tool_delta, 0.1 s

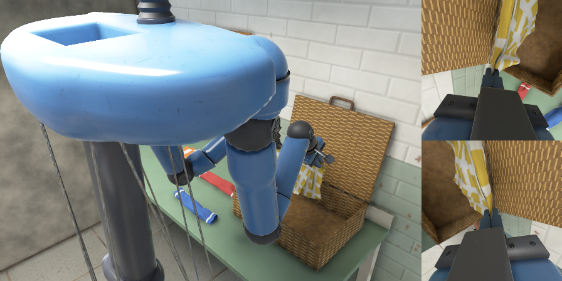R 367 632 1003, 46 77 43, 57 -63 52, 6. L 245 631 1140, 49 77 41, -58 64 -50, 4. Base. Camera 1772, -1 47 88, 100 3 0

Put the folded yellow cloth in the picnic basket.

R491517522501499501498 L508482524498499499501 B500500500
